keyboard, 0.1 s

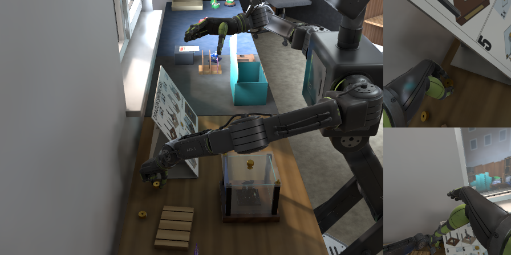R 27 477 1237, -50 47 -72, -86 -35 37, 96, tips 15 -12 123, 21 106 124, 4 106 125, -13 107 122, -28 104 102. L -142 923 1069, 0 100 1, 80 0 -60, 10, tips 15 -29 124, 15 -65 125, 7 -44 68, -10 -40 60, -21 -39 54. Camera 1754, -1 54 84, 100 2 0

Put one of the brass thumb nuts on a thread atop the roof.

L> d11 r17 e3 x10 little 0 -1 -1
